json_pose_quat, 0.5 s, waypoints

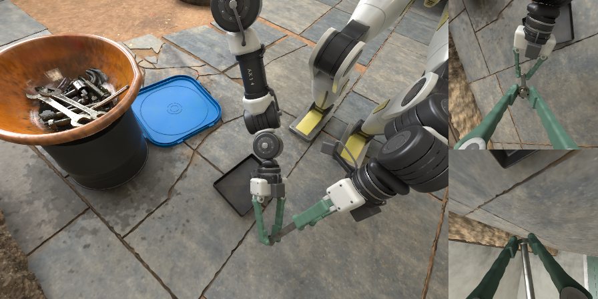R 575 14 115, 62 57 -54, -78 54 -32, 23. L 538 46 255, 27 -19 -95, -82 48 -33, 23. Camera 792 -37 747, -47 -29 -83, -62 78 8
{"right": {"position": [0.575, 0.014, 0.115], "rotation": [0.474, -0.472, 0.738, 0.084], "gripper": 0.023}, "left": {"position": [0.538, 0.046, 0.255], "rotation": [0.069, -0.489, 0.856, -0.151], "gripper": 0.023}}

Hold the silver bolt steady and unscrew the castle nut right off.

{"right": {"position": [0.575, 0.015, 0.115], "rotation": [0.474, -0.473, 0.738, 0.082], "gripper": 0.000}, "left": {"position": [0.538, 0.045, 0.255], "rotation": [0.069, -0.489, 0.856, -0.152], "gripper": 0.043}}
